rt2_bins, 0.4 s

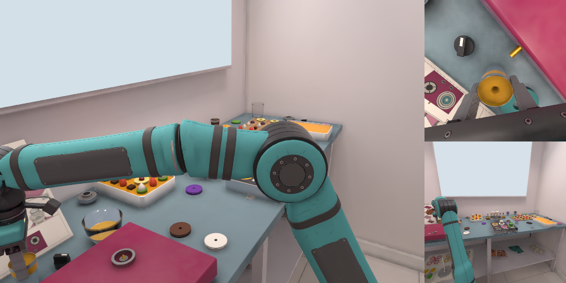R 652 554 64, 0 0 -100, -96 27 0, 50. Base. Camera -16 603 524, 69 -64 -33, -68 -73 -2

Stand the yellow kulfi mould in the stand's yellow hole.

0 123 125 159 128 128 128 161 128 128 128
